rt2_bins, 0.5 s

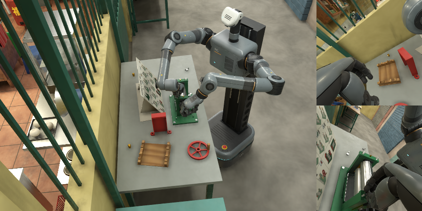R 502 -63 215, 0 -1 -100, -89 -45 0, 2, tips 12 41 120, 24 54 122, 6 65 125, -13 41 58. L 628 200 360, 0 0 -100, -93 37 0, 42, tips 17 -17 124, 26 -76 125, 6 -76 124, -13 -40 67. Base. Camera 1337 972 1547, -37 -57 -73, -78 62 -9

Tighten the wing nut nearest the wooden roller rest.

0 129 128 128 128 127 81 235 127 117 132 128 134 130 128 133 131 128 129 129 128 129 128 128 128 128 144 128 128 128 128 128 128 128 128 128 128 128 128 128 128 128
